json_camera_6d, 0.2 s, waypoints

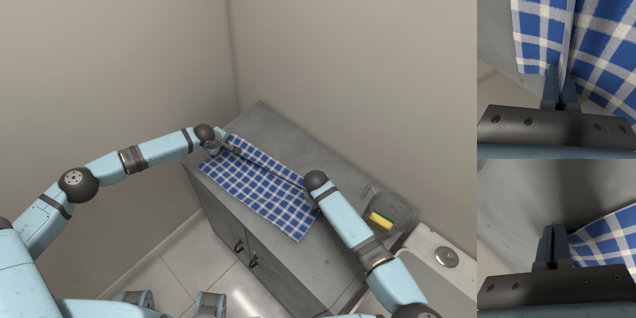R 292 149 960, 40 46 80, -83 55 9, 2. L -52 -52 1123, 38 17 91, -55 83 8, 2. Camera 1839, -8 -54 -84
{"right": {"position": [0.292, 0.149, 0.960], "rotation": [0.397, 0.696, -0.598, -0.828, 0.552, 0.093], "gripper": 0.002}, "left": {"position": [-0.052, -0.052, 1.123], "rotation": [0.740, 0.533, -0.410, -0.553, 0.829, 0.082], "gripper": 0.002}}

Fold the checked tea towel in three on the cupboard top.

{"right": {"position": [0.294, 0.148, 0.960], "rotation": [0.402, 0.692, -0.600, -0.828, 0.555, 0.086], "gripper": 0.000}, "left": {"position": [-0.051, -0.053, 1.123], "rotation": [0.740, 0.533, -0.411, -0.549, 0.831, 0.089], "gripper": 0.000}}
